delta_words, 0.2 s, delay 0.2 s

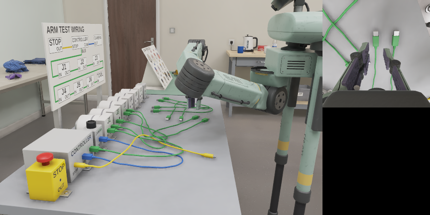R 146 328 1171, 0 100 0, 71 0 -71, 30. Base. Camera 398, 0 28 96, 100 0 0

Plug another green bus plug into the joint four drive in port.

R down 37 away 1 tipaway 0 B500500500
